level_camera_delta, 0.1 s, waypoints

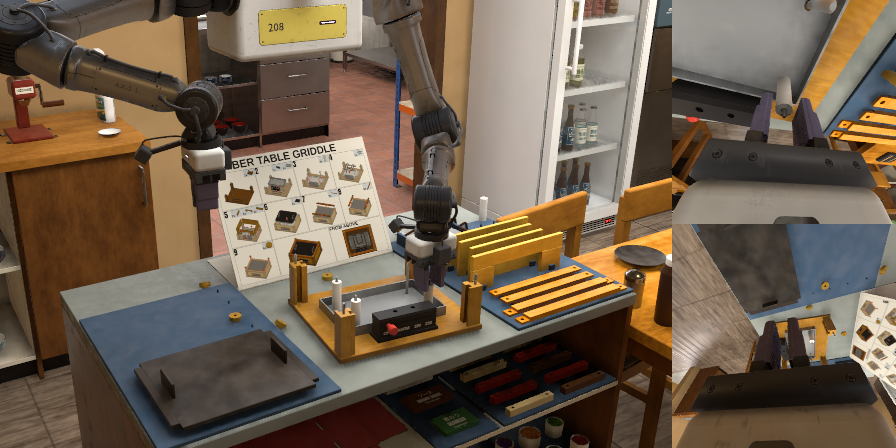R -231 513 1340, 0 100 -1, -42 1 91, 13. L 194 756 1511, 0 100 0, 86 0 51, 29. Base. Camera 846, 0 38 92, 100 0 0

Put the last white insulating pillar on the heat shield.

R500500500500499499500 L505466511500500500500 B500500500
